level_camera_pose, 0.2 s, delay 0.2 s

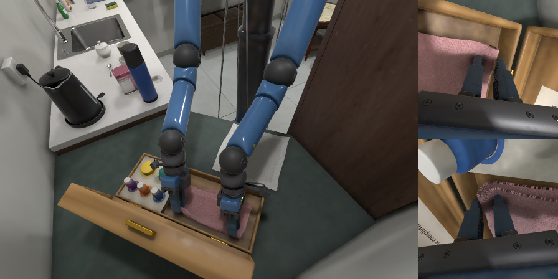R -157 632 202, -2 80 -60, 31 57 76, 20. L 20 632 130, -2 80 -59, -31 -57 -76, 20. Base. Camera 673, -7 80 60, 100 9 0
R461658301498580440531557576020 L505658283498580441469443424020 B500500500

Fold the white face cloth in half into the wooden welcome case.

R461649300499581441531556577023 L505649282499581441468444424023
